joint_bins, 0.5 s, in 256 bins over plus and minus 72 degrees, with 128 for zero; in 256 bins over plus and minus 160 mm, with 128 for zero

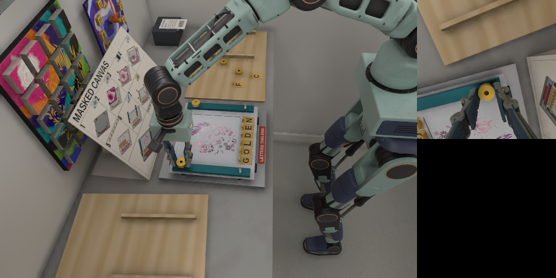R joints -15 59 17 62 -17 61 -57, 616 260 86, -1 -1 -100, 100 0 -1, 29. Torso joints 426. Base. Camera 429 731 799, 13 -61 -78, -99 -13 -6

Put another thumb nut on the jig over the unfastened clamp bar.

128 128 128 130 128 126 128 36 128 128 128 128
